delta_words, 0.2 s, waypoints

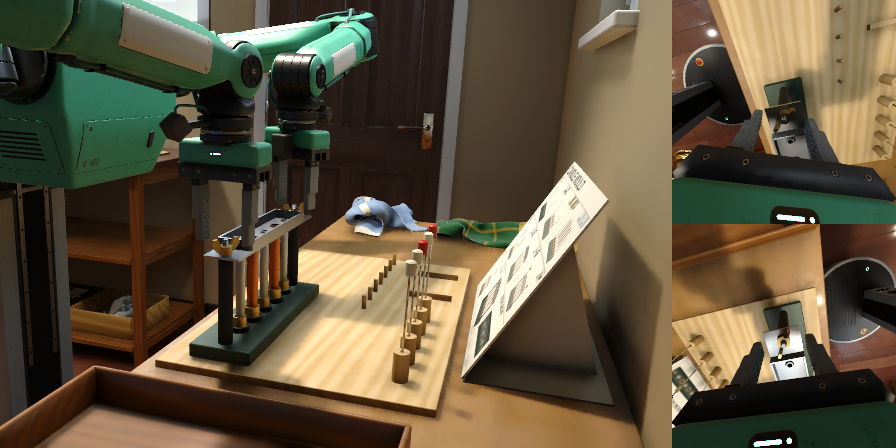R -137 199 786, 0 100 0, -95 0 32, 56. L -62 199 1045, 0 100 0, 78 0 -63, 56. Base. Camera 387, 1 22 97, 100 -4 0

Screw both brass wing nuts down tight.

R right 0 ccw 31 L right 0 ccw 30 B500500500
